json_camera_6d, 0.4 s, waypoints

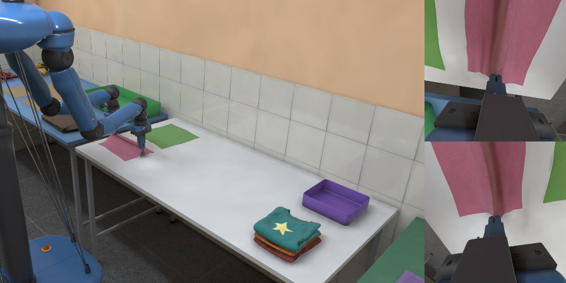R -362 22 2117, -3 91 42, 70 -28 66, 2. L -534 -53 2267, -3 91 42, -70 28 -66, 2. Base. Camera 953, 5 -91 -40
{"right": {"position": [-0.362, 0.022, 2.117], "rotation": [-0.715, -0.312, 0.626, 0.699, -0.282, 0.658], "gripper": 0.002}, "left": {"position": [-0.534, -0.053, 2.267], "rotation": [0.714, 0.317, -0.624, -0.699, 0.279, -0.659], "gripper": 0.002}, "base": [0.000, 0.000, 0.000]}

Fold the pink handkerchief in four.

{"right": {"position": [-0.360, -0.012, 2.098], "rotation": [-0.700, -0.315, 0.641, 0.714, -0.338, 0.613], "gripper": 0.000}, "left": {"position": [-0.529, -0.089, 2.251], "rotation": [0.699, 0.328, -0.635, -0.715, 0.342, -0.610], "gripper": 0.000}, "base": [0.000, 0.000, 0.000]}
